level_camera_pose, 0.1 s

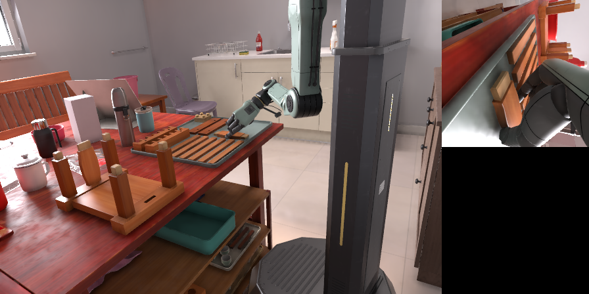R 11 446 1301, -60 71 37, -52 0 -86, 32, tips 19 21 149, 19 92 150, 8 53 81, -13 49 73. Base. Camera 469, -3 36 93, 100 9 0
R503612575440571537448500414032t500500500i500500500m500500500r500500500 B500500500

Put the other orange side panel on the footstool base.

R503611575440571537448500414018t501521496i503479496m500500497r500501498
